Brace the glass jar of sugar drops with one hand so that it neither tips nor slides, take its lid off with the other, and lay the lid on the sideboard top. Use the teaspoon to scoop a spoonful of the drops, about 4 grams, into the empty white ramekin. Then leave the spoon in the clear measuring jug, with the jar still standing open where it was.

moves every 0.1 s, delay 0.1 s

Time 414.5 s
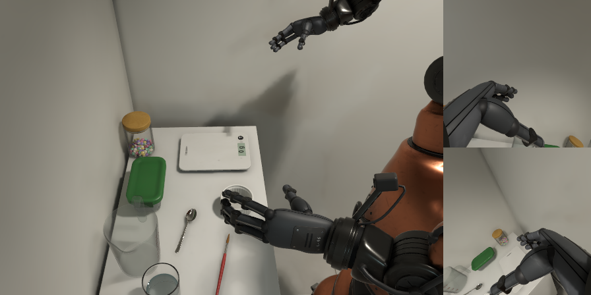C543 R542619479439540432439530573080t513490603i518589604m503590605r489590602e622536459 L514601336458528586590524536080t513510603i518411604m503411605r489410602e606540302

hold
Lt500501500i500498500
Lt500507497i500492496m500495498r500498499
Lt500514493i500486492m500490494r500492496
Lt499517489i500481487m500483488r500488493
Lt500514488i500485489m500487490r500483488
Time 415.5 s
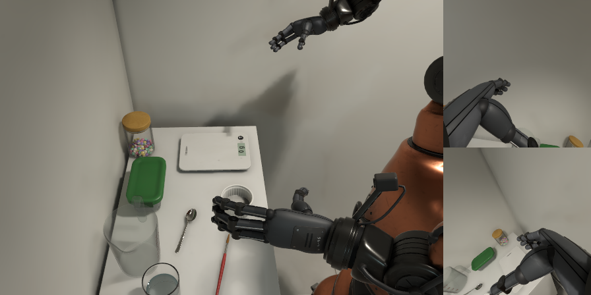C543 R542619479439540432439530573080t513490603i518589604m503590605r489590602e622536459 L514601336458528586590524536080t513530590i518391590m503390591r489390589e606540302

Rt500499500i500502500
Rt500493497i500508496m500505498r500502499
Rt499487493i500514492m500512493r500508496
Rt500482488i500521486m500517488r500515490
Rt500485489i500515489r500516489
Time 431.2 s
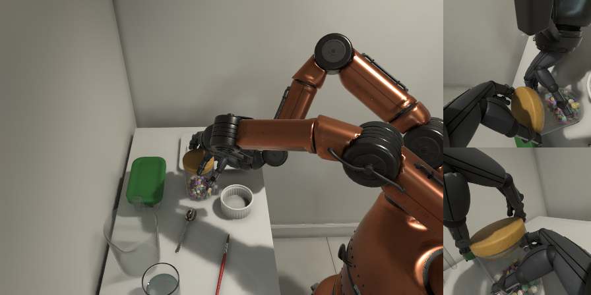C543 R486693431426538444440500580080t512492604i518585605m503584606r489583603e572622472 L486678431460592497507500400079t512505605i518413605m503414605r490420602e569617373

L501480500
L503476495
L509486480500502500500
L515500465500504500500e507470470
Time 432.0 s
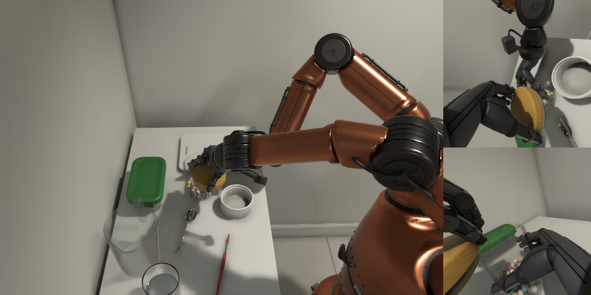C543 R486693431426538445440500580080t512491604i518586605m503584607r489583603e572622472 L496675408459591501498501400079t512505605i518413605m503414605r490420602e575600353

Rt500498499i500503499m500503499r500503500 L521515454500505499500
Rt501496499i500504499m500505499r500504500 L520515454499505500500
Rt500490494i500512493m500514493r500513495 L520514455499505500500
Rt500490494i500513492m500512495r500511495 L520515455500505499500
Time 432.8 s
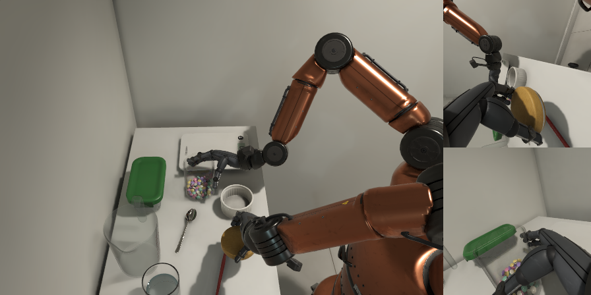C543 R487691432426538444440500580080t512478598i517598600m503599601r489598597e574620473 L514690369460591507484501401079t512505605i518413605m503414605r490420602e579596323

R516468511504497497500t500502500 L516523466
R516464511509495494500 L513522474499502499500
R512468507512493493500 L507520485
R506474503513492492500 L502518494
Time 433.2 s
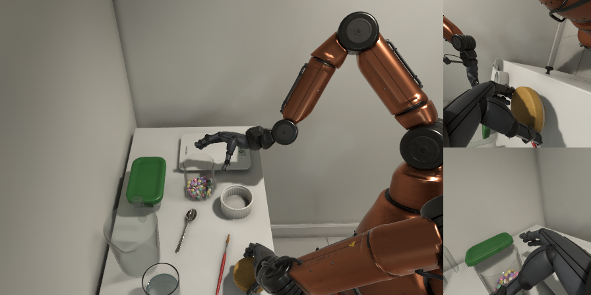C543 R493677436433549445435495576080t512480598i517597600m503599600r489599597e587603470 L519699358460592508481500402079t512505605i518413605m503414605r490420602e578599316

R502479502514492491500 L500511499
R501481500514492491500
R501482500513493491500
R501485500511494492500
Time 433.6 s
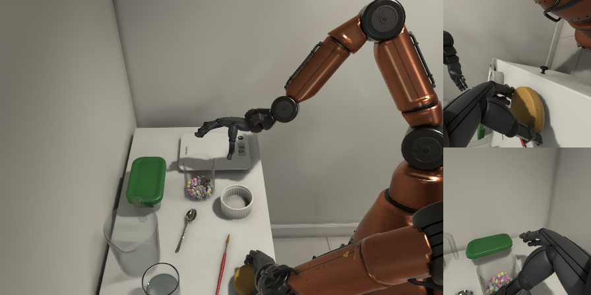C543 R494669437447568450425490566080t512480598i517597600m503599600r489599597e594593462 L519702358461592508481500402079t512505605i518413605m503414605r490420602e576601316

R501489499508496495500
R501493499505497497500
Lt503456497i498530502m501517500
hold
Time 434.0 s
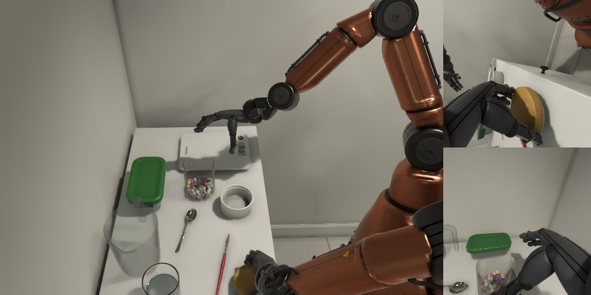C543 R495666437453575453422489561080t512480598i517598600m503599600r489599597e596590458 L519702357461592508481500402079t512505605i518413605m503414605r490420602e576600316

R500500501
hold
L501500500
L501502500
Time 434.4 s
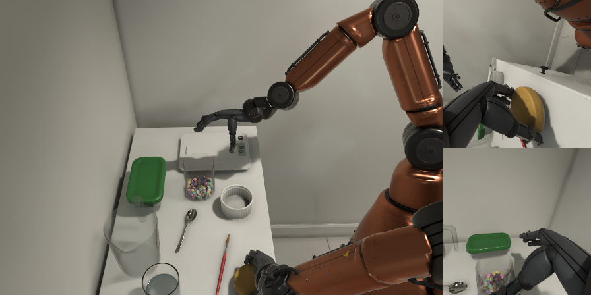C543 R495666437453575453422489561080t512480598i517598600m503599600r489599597e596590458 L519702358461592508481500402078t513505605i517414605m503414605r490420602e577600316

L500504500
L500506500
L500506500
L500499500
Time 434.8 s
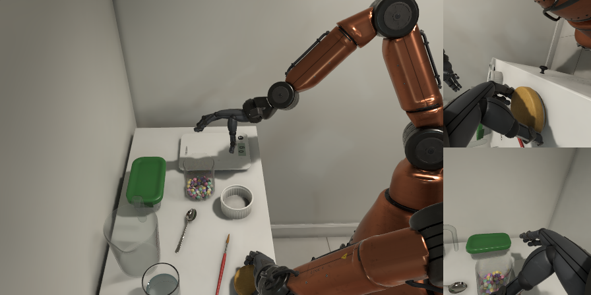C543 R495666437453575453422489561080t512480598i517598600m503599600r489599597e596590458 L519704358460591508481500402079t513506605i516414605m503414605r490420602e576601315

L500499500
L500500500t501456498i500528503
hold
hold
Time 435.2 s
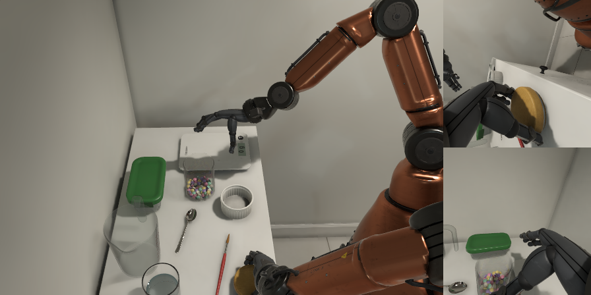C543 R495666437453575453422489561080t512480598i517598600m503599600r489599597e596590458 L519703358461592508481500402079t513505605i517413605m503414605r490420602e576601315

hold
Ri500502498
Rt500501501i501500499m500499500r500498501
Rt501504503i502497502m501497502r500482502
Rt503507504i502494503m501494503r501447490
Rt501508504i502494503m502493504r502441469
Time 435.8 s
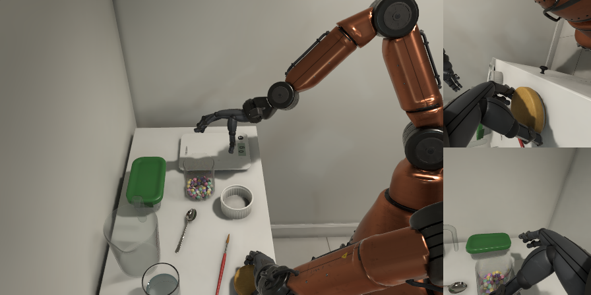C543 R495666437453575453422489561080t513484600i519594602m504596602r489575599e596590458 L519703358461592508481500402079t512505605i517413605m503414605r490420602e576601315

Rt499506503i501495502m501494503r502459458
hold
Rr501497486
Rr500500495
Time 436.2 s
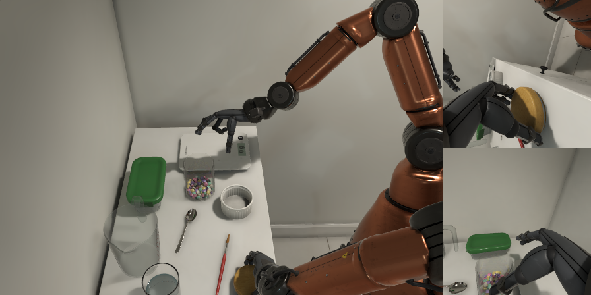C543 R495666437453575453422489561080t512489603i520589604m505590605r491534558e596590458 L519703358461592508481500402079t512505605i517413605m503414605r490420602e576601315

Rt500506501i500491501m500492500 Lt501469501i499520503m501512501
Rt500512501i500485501m500488500r500500499 Lt500491502i500506502m500503501
Rt500513501i500486501m500488500 Lt500501500i500499500m500499500r500499500
Rt500512500i500488500m500488500 Lt500503499i500498499m500497499r500496500
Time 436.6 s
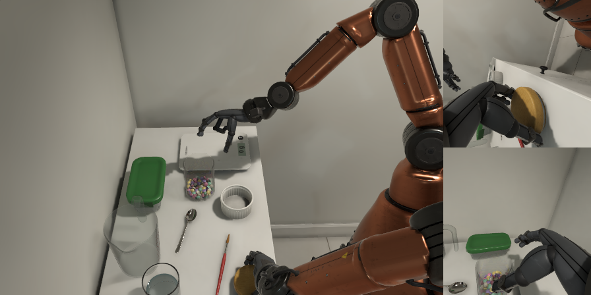C543 R495666437453575453422489561065t512500605i520576605m505579605r491534556e596590458 L519703358461592508481500402080t512508604i517411604m503413606r490420602e576601315

Rt500512500i500495500m500488500 Lt500504498i500497498m500495498r500493500
Rt500506500i500496500m500495500 Lt499512494i501489494m500488494r500484495
Rt500505500i500496500m500495500 Lt500511494i501488492m500491496r500486495
Rt501505500m500498500r500500499 Lt501507496i502488491
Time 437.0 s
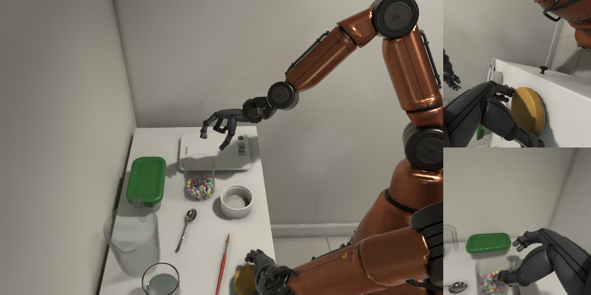C543 R495666437453575453422489561047t512510605i520569605m505569605r492534556e596590458 L519703358461592508481500402080t512518600i517403601m503403601r489405599e576601315

Rt501519497i499490499m500491498r500500498 Lt501501500i501498498
Rt501508499i500495499m500496499r500500499 Lt502500500i500502501r500499500
Rt500496500i500501500m500501500r500500501
Rr500500501 Lt499500500i500503502
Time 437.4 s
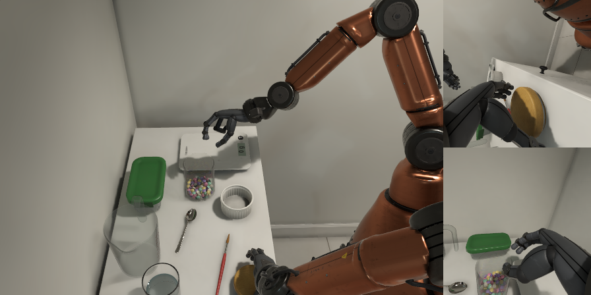C543 R495666437453575453422489561031t513519604i520563605m505564604r492534555e596590458 L519703358461592508481500402080t514519599i518402599m503402601r489402597e576601315

Lt499500500
Ri500502500
hold
hold
R499500498501500499500
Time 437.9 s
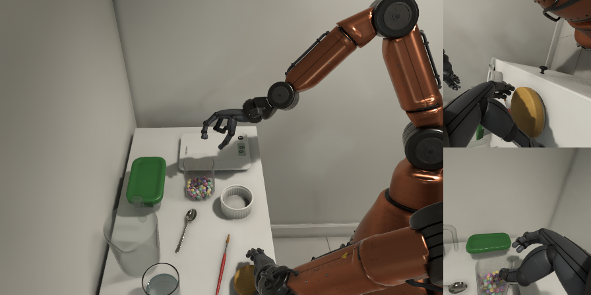C543 R495666437453575453422489561042t513512604i520567605m505567605r492534555e596590458 L519703358461592508481500402080t513519599i518403600m503402601r489402598e576601316

R496500492504498497500
R493499484507495496500 L500497500
R490499478511494494500 L500486499
R489500476512493492500 L500475499501500501500
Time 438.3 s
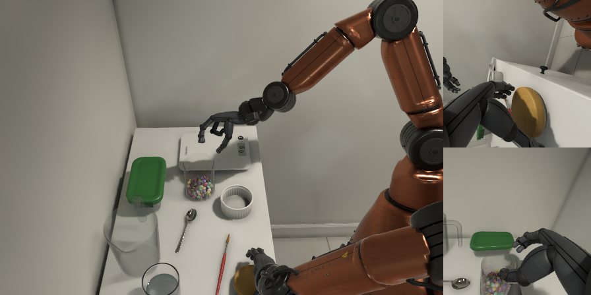C543 R492667431461582459418488555042t513512604i520567605m505567605r492534555e593588451 L519701357461592508481500402080t513519599i518403600m503402601r489402598e577600316

R490499477511493493500e487496466 L501472497503501503500
R491499480510494495500e490497468 L501475494505502504500
R492499482509495495500e491499472 L501476493507502505500
R490499479510495494500e489504484 L500476491509503507500
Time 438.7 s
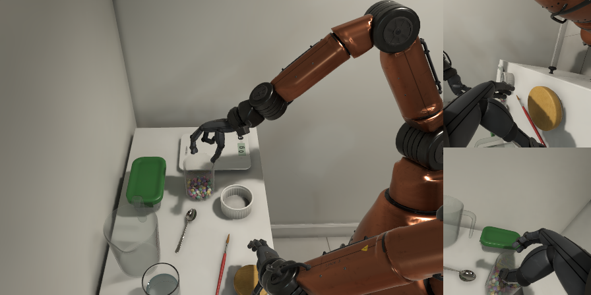C543 R488667422472591469412488546042t513512604i520567605m505567605r492534555e588587437 L519689356456588515479506402080t513519599i518403600m503402601r489402598e584595313

R488503475513493493500 L500476488512503510500
R488510474514492491500 L500478486513504511500
R488516473514492491500 L500479485513504511500
R488526478512493492500 L499479486513504511500
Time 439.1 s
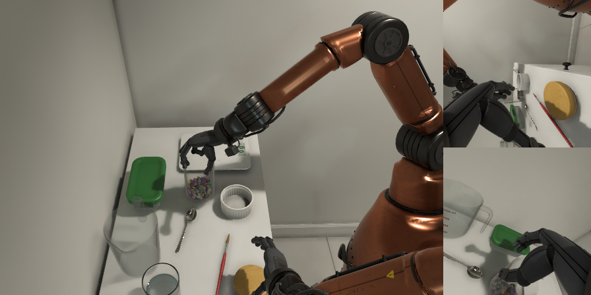C543 R483671412486598486406492534042t513512604i520567605m505567605r492534555e579592432 L519679350444576533472520406080t513519599i518403600m503402601r489402598e589595305

R489535484510494494500 L499480486514504511500
R491539490508495495500 L500481487514504511500
R493538493506496497500 L500481487513504511500
R495532495504498498500 L500482487512503511500
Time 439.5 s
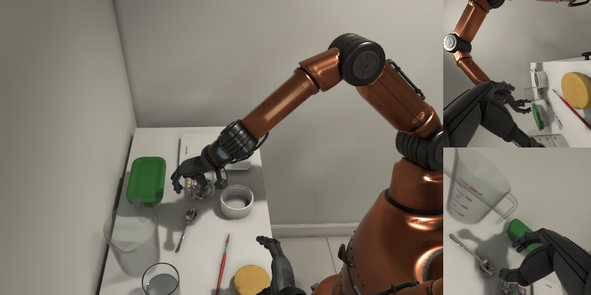C543 R479687407495600498403496525042t513512604i520567605m505567605r492534555e568602426 L518670345435557550462533413080t513519599i518403600m503402601r489402598e591597300

R496523496503498498500 L500483488512503510500
R498513498 L500487491509503508500
Re499501494 L499491495506502505500
L500495498503501503500
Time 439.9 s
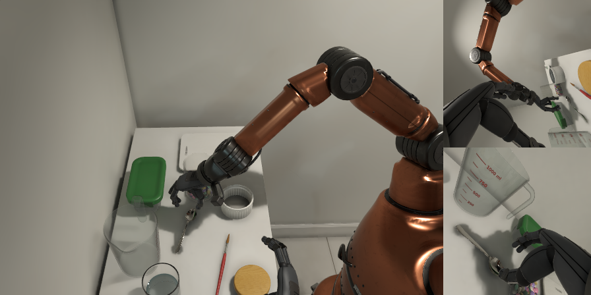C543 R478694406497600500403497524042t513512604i520567605m505567605r492534555e565605423 L518663341431542559455539420080t513519599i518403600m503402601r489402598e590600296

L501498499501500501500
L500500500
hold
hold
hold
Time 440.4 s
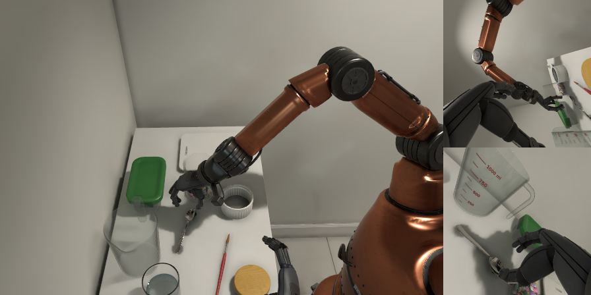C543 R478694406497600500403497524042t513512604i520567605m505567605r492534555e565605422 L518663341431540560454540420080t513519599i518403600m503402601r489402598e590600296

hold
hold
L500500501
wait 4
Lt500499501i500501501m500501500r500503501
Lt500496503i501504503m501503502r500521502
Lt500494504i502507504m502506504r501555487
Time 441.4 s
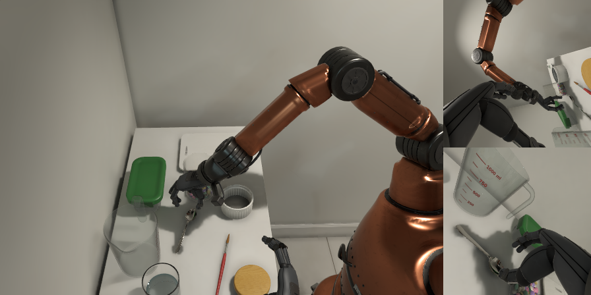C543 R478694406497600500403497524042t513512604i520567605m505567605r492534555e565605423 L518663341431540560454540420080t513518600i518404601m503403601r489408599e590600296

Lt500493503i502507503m502507504r502558466
Lt500495502i501505502r502538459
hold
hold
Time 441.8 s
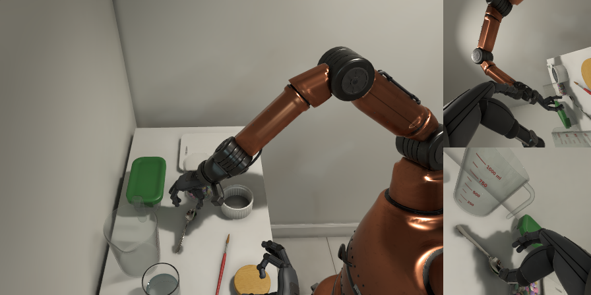C543 R478694406497600500403497524042t513512604i520567605m505567605r492534555e565605423 L518663341431540560454540420080t512511603i520411604m505410605r491466561e590600296

Lr500500495
R500502500 Lt500492501i500511501m500509500
R500511501 Lt500488501i500515501m500512500
R500518502501501501500 Lt500486501i500513500m500512500r500500499
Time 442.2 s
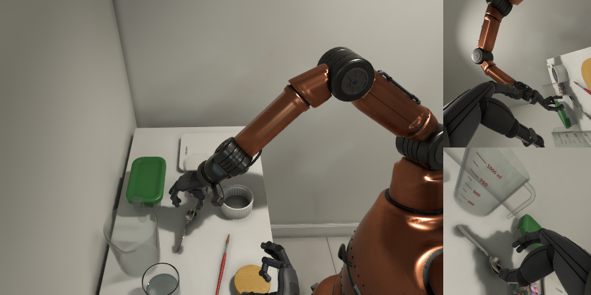C543 R478696406497600500403497524042t513512604i520567605m505567605r492534555e564606422 L518663341431540560454540420072t513504604i520421605m505417605r492466556e590600296

R501520502 Lt500487500i500511500m500512500
R501518500 Lt500488500i500512500m500512500
R500516501 Lt500488500i500512500m500512500
R500512501 Lt500490500i500505500m500511500
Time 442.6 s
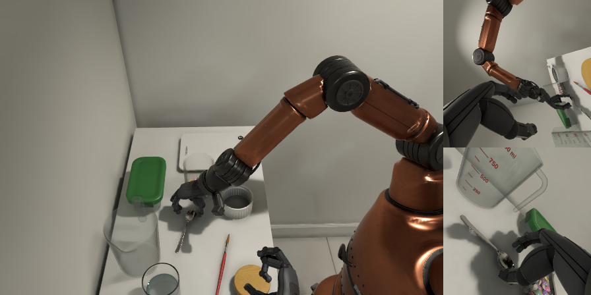C543 R478704407496600501403496524042t513512604i520567605m505567605r492534555e562610418 L518663341431540560454540420042t513489604i520436605m505432605r492466556e590600296

Lt500497500i500504500m500505500
R501501499 Lt500497500m500504500
Lt500499500m500501500
Lt501487497i499506498m500507498r500500498
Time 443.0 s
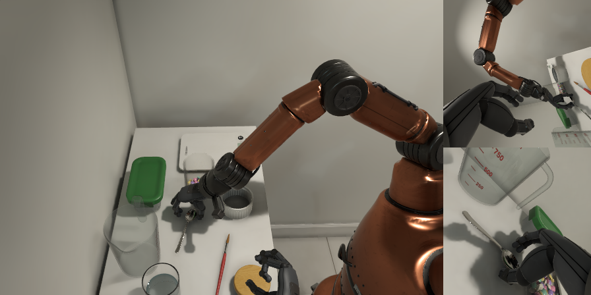C543 R479706406496600501403496524042t513512604i520567605m505567605r492534555e562611417 L518663341431540560454540420032t513484605i520439605m505439605r492466556e590600296

R500500501 Lt500497500i500502500m500502500r500500499
R500503501 Lt500501500i500499500m500499500r500500501
R500505500 Lm500497501r500500501
R500500500
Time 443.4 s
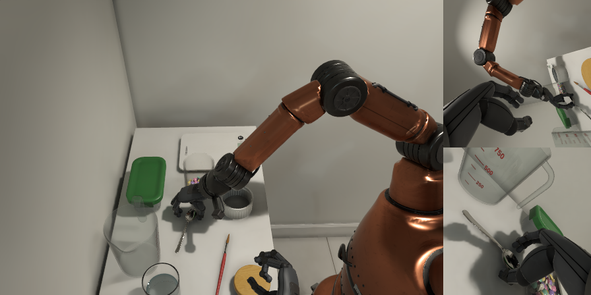C543 R478706407496600501403496524042t512512604i520567605m505567605r492534555e561611417 L518663341431540560454540420028t513481604i520440605m505440605r492466555e590600296

hold
hold
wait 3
Rt500503500i500498500m500498500
Rt500505500i500495500m500496500
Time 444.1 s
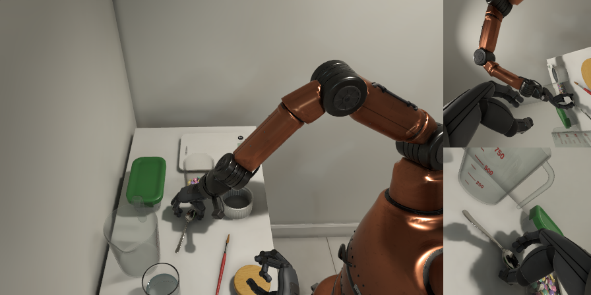C543 R478706407496600501403496524042t513512604i520567605m505567605r492534555e561611417 L518663341431540560454540420030t513482604i520440605m505439605r492466555e590600296

hold
Rt500505500i500495500m500496500
Rt500504500i500495500m500496500
R500500500t500504500i500496500m500496500
